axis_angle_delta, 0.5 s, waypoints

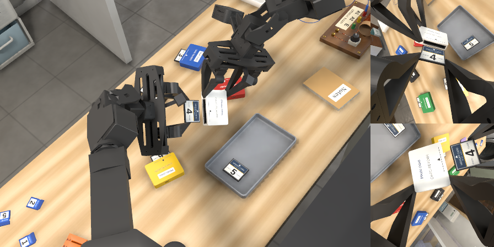R 434 -29 139, 31 49 -82, 30 76 57, 54. L 441 58 162, -2 -67 -74, -56 62 -55, 42. Camera 81 352 790, 44 -36 -82, -74 -66 -11

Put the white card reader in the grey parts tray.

right position: 0.0 0.0 0.0; rotation: -0.50 -0.77 0.40 0.1; gripper: 4.4
left position: -0.4 -0.6 -0.4; rotation: -0.64 -0.77 -0.05 0.4; gripper: 3.2
